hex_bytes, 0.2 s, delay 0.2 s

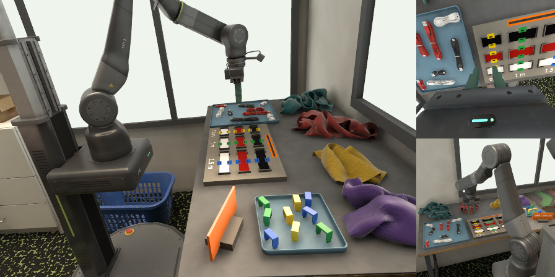R 84 294 986, 0 100 -1, -15 -1 -99, 30. Base. Camera 433, -5 41 91, 99 11 0

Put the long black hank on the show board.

81565D9107F180882CBA2800800800
